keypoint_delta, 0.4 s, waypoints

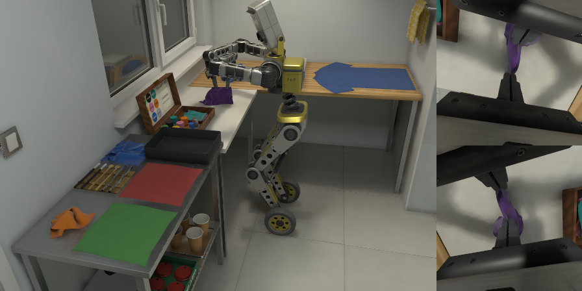R -60 835 2360, 17 98 -5, -27 0 -96, 2. L 16 833 2338, -17 98 4, 26 0 97, 2. Base. Camera 959, -3 48 88, 100 5 0

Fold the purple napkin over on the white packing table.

R536544490500499496502499504 L537545491500500494502500503 B500500500
